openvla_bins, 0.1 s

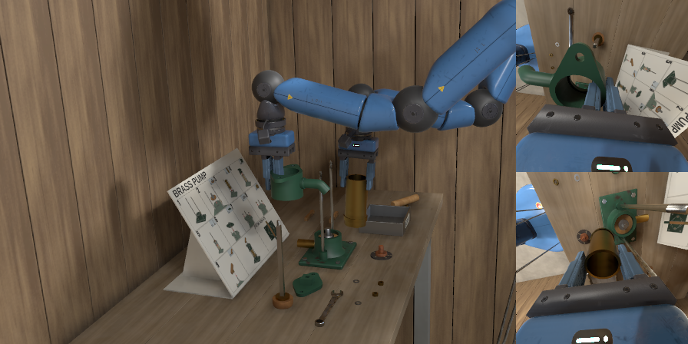R 258 28 1692, 0 95 30, -93 -11 35, 58. L 37 27 1489, 6 96 27, -93 -5 37, 11. Base. Camera 1497, -6 -96 -27

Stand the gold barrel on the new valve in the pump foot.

119 127 127 128 128 129 129 128 128 128 128 128 128 0 128 128 128
